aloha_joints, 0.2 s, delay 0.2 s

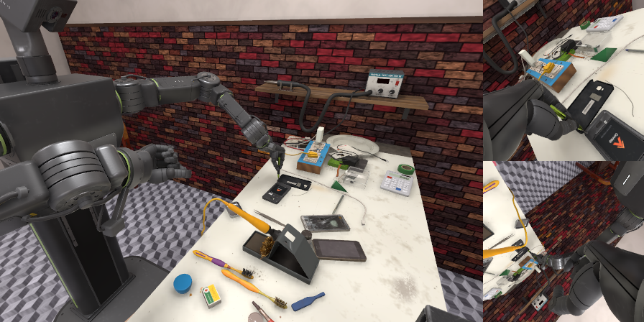R joints 82 49 -75 112 130 -42 -140, 485 -6 316, 60 76 -24, -79 54 -29, 16, tips 14 20 91, 14 59 92, 5 37 62, -8 34 56, -18 33 50. L joints 89 74 -111 99 42 -69 113, 513 486 79, 16 -1 -99, -38 -92 -5, 0, tips 15 -29 104, 14 -45 106, 5 -38 53, -8 -34 48, -17 -32 45. Torso joints 661. Camera 762 -319 558, -40 78 -48, 89 46 0
[1.552, 1.289, -1.940, 1.736, 0.734, -1.211, 1.973, 0.00, 0.015, -0.029, 0.104, 0.014, -0.045, 0.106, 0.005, -0.038, 0.053, -0.008, -0.034, 0.048, -0.017, -0.032, 0.045, 1.430, 0.862, -1.303, 1.947, 2.266, -0.735, -2.437, 0.19, 0.014, 0.020, 0.091, 0.014, 0.059, 0.092, 0.005, 0.037, 0.062, -0.008, 0.034, 0.056, -0.018, 0.033, 0.050, 0.661]

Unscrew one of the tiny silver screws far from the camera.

[1.777, 1.059, -2.256, 1.603, 0.999, -1.421, 2.404, 0.00, 0.016, -0.049, 0.096, 0.018, -0.025, 0.096, 0.005, -0.038, 0.053, -0.008, -0.034, 0.048, -0.017, -0.032, 0.045, 1.430, 0.861, -1.301, 1.949, 2.264, -0.736, -2.432, 0.19, 0.014, 0.019, 0.091, 0.015, 0.059, 0.092, 0.005, 0.036, 0.062, -0.008, 0.034, 0.055, -0.018, 0.033, 0.050, 0.660]
